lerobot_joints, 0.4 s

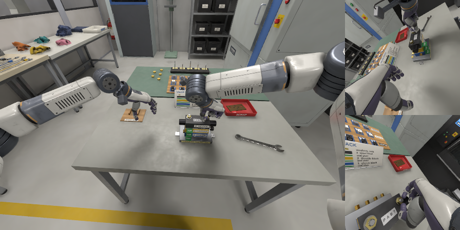R joints 112 28 -119 105 79 -95 136, 545 -183 120, 0 0 -100, 45 -89 0, 4, tips 12 33 106, 19 59 107, 7 45 63, -10 42 56, -22 42 51. L joints 82 43 -78 97 91 -60 -9, 575 102 130, 0 0 -100, -49 87 0, 71, tips 15 -4 125, 21 -89 126, 4 -89 126, -12 -90 122, -28 -92 108. Torso joints 556. Base. Head -2 43. Camera 131 -4 534, 73 -3 -68, -4 -100 0
{"right_j1.pos": 112.4, "right_j2.pos": 27.9, "right_j3.pos": -118.7, "right_j4.pos": 104.6, "right_j5.pos": 78.9, "right_j6.pos": -94.8, "right_j7.pos": 135.8, "right_grip.pos": 4, "right_thumb_x.pos": 12.3, "right_thumb_y.pos": 33.1, "right_thumb_z.pos": 105.8, "right_index_x.pos": 19.1, "right_index_y.pos": 59.3, "right_index_z.pos": 107.3, "right_middle_x.pos": 6.8, "right_middle_y.pos": 44.7, "right_middle_z.pos": 63.1, "right_ring_x.pos": -9.8, "right_ring_y.pos": 41.7, "right_ring_z.pos": 56.5, "right_little_x.pos": -21.6, "right_little_y.pos": 41.9, "right_little_z.pos": 51.4, "left_j1.pos": 82.2, "left_j2.pos": 43.0, "left_j3.pos": -78.2, "left_j4.pos": 96.7, "left_j5.pos": 90.6, "left_j6.pos": -60.2, "left_j7.pos": -9.1, "left_grip.pos": 74, "left_thumb_x.pos": 14.6, "left_thumb_y.pos": -3.6, "left_thumb_z.pos": 124.7, "left_index_x.pos": 21.1, "left_index_y.pos": -89.3, "left_index_z.pos": 125.6, "left_middle_x.pos": 4.1, "left_middle_y.pos": -89.5, "left_middle_z.pos": 125.7, "left_ring_x.pos": -12.3, "left_ring_y.pos": -89.9, "left_ring_z.pos": 121.8, "left_little_x.pos": -27.9, "left_little_y.pos": -92.2, "left_little_z.pos": 108.2, "t1.pos": 556.5, "forward.pos": 0.0, "left.pos": 0.0, "turn_left.pos": 0.0, "pan.pos": -2.5, "tilt.pos": 42.9}

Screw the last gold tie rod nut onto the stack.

{"right_j1.pos": 110.3, "right_j2.pos": 24.6, "right_j3.pos": -117.3, "right_j4.pos": 98.2, "right_j5.pos": 84.3, "right_j6.pos": -99.8, "right_j7.pos": 143.6, "right_grip.pos": 0, "right_thumb_x.pos": 17.5, "right_thumb_y.pos": 35.7, "right_thumb_z.pos": 103.6, "right_index_x.pos": 19.7, "right_index_y.pos": 53.6, "right_index_z.pos": 104.6, "right_middle_x.pos": 6.8, "right_middle_y.pos": 44.9, "right_middle_z.pos": 62.8, "right_ring_x.pos": -10.8, "right_ring_y.pos": 42.7, "right_ring_z.pos": 55.5, "right_little_x.pos": -21.7, "right_little_y.pos": 41.6, "right_little_z.pos": 50.6, "left_j1.pos": 82.1, "left_j2.pos": 42.9, "left_j3.pos": -78.1, "left_j4.pos": 96.2, "left_j5.pos": 90.8, "left_j6.pos": -60.2, "left_j7.pos": -9.5, "left_grip.pos": 74, "left_thumb_x.pos": 14.7, "left_thumb_y.pos": -3.4, "left_thumb_z.pos": 124.6, "left_index_x.pos": 21.0, "left_index_y.pos": -89.5, "left_index_z.pos": 125.6, "left_middle_x.pos": 4.2, "left_middle_y.pos": -89.7, "left_middle_z.pos": 125.8, "left_ring_x.pos": -12.1, "left_ring_y.pos": -90.0, "left_ring_z.pos": 121.8, "left_little_x.pos": -28.0, "left_little_y.pos": -92.3, "left_little_z.pos": 108.2, "t1.pos": 556.3, "forward.pos": 0.0, "left.pos": 0.2, "turn_left.pos": 0.0, "pan.pos": -2.5, "tilt.pos": 42.9}
